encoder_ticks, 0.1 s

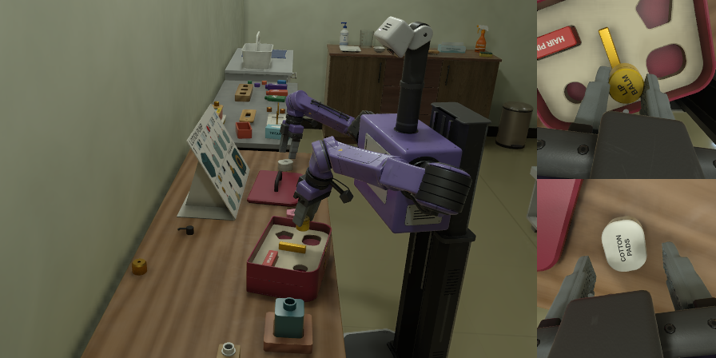R joints 129 134 74 114 -56 -131 13, 251 -600 849, 16 5 -98, 27 -96 -1, 70. L joints 140 59 57 136 -47 -76 37, 374 131 946, 17 -25 -95, -81 -58 1, 34. Torso joints 644. Base. Camera 724 1369 1617, -18 -90 -40, -98 19 3
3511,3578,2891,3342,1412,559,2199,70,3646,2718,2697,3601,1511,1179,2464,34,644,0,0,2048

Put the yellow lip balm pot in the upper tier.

3513,3579,2891,3344,1410,561,2198,70,3650,2864,2628,3584,1486,1097,2348,27,644,0,0,2048
